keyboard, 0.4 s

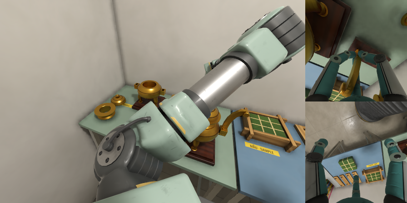R 418 232 1, 0 100 0, -28 0 96, 142, tips 0 -82 147, 71 41 147, -71 41 147. L 256 452 498, -2 100 -5, -59 3 81, 7, tips 0 13 147, 8 -5 147, -10 -7 147. Base. Head 74 37. Camera 519, 0 60 80, 100 0 0

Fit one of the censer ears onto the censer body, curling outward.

L> a1 r29 w1 q2 x7 thumb 0 -1 0 index -2 2 -1 middle 1 1 -1
